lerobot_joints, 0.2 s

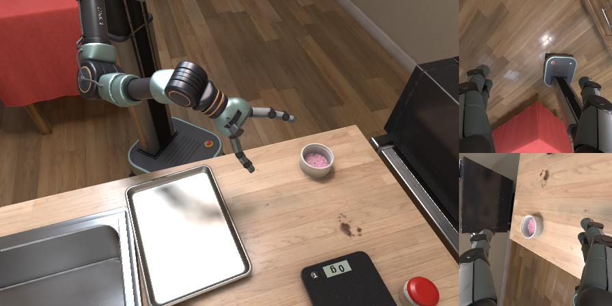R joints 27 39 90 -124 70 -50, 670 -397 175, 71 27 -65, -35 -66 -66, 126, tips 0 -75 146, 12 74 147, -12 74 147. L joints -6 142 118 -44 62 -71, 411 361 302, 0 0 -100, 0 -100 0, 126, tips 0 75 145, 12 -74 147, -12 -74 147. Torso joints 778. Camera 836 -880 763, -30 55 -78, 88 48 -1
{"right_j1.pos": 26.7, "right_j2.pos": 39.1, "right_j3.pos": 89.6, "right_j4.pos": -124.0, "right_j5.pos": 69.7, "right_j6.pos": -49.6, "right_grip.pos": 100, "right_thumb_x.pos": 0.0, "right_thumb_y.pos": -74.9, "right_thumb_z.pos": 145.6, "right_index_x.pos": 11.5, "right_index_y.pos": 73.7, "right_index_z.pos": 146.7, "right_middle_x.pos": -11.5, "right_middle_y.pos": 73.6, "right_middle_z.pos": 146.7, "left_j1.pos": -6.4, "left_j2.pos": 141.6, "left_j3.pos": 117.9, "left_j4.pos": -44.2, "left_j5.pos": 62.4, "left_j6.pos": -70.8, "left_grip.pos": 100, "left_thumb_x.pos": 0.0, "left_thumb_y.pos": 75.2, "left_thumb_z.pos": 145.4, "left_index_x.pos": 11.5, "left_index_y.pos": -74.1, "left_index_z.pos": 146.5, "left_middle_x.pos": -11.5, "left_middle_y.pos": -74.1, "left_middle_z.pos": 146.5, "t1.pos": 778.2}

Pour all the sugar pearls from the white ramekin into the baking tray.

{"right_j1.pos": 27.3, "right_j2.pos": 34.3, "right_j3.pos": 87.1, "right_j4.pos": -128.4, "right_j5.pos": 67.3, "right_j6.pos": -63.2, "right_grip.pos": 100, "right_thumb_x.pos": 0.0, "right_thumb_y.pos": -74.9, "right_thumb_z.pos": 145.6, "right_index_x.pos": 11.5, "right_index_y.pos": 73.6, "right_index_z.pos": 146.8, "right_middle_x.pos": -11.5, "right_middle_y.pos": 73.6, "right_middle_z.pos": 146.8, "left_j1.pos": -6.3, "left_j2.pos": 141.6, "left_j3.pos": 117.9, "left_j4.pos": -44.2, "left_j5.pos": 62.4, "left_j6.pos": -70.8, "left_grip.pos": 100, "left_thumb_x.pos": 0.0, "left_thumb_y.pos": 75.2, "left_thumb_z.pos": 145.4, "left_index_x.pos": 11.5, "left_index_y.pos": -74.1, "left_index_z.pos": 146.5, "left_middle_x.pos": -11.5, "left_middle_y.pos": -74.1, "left_middle_z.pos": 146.5, "t1.pos": 778.2}
